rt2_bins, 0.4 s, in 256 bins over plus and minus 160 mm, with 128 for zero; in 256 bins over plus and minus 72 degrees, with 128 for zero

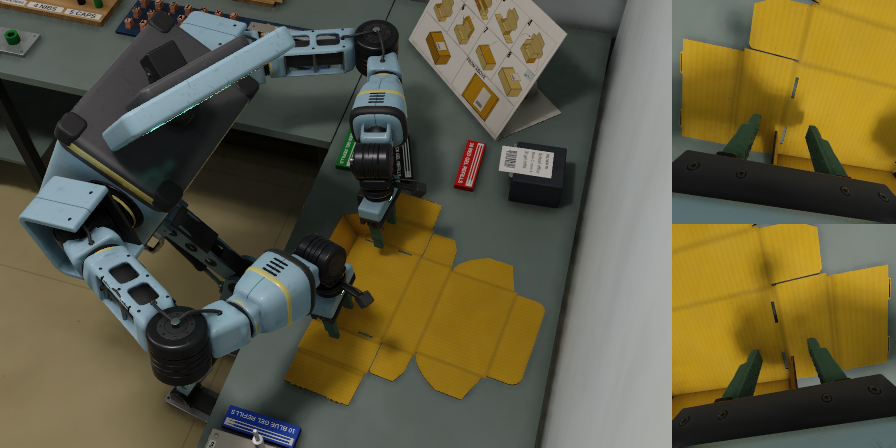R 509 -115 848, 13 3 -99, 2 -100 -3, 60. L 509 118 849, 13 -3 -99, -1 -100 3, 60. Base. Camera 890 -834 2229, -28 54 -80, 91 41 -4

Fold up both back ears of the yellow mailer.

0 187 104 115 131 140 126 115 186 151 114 124 141 128 115 128 128 128
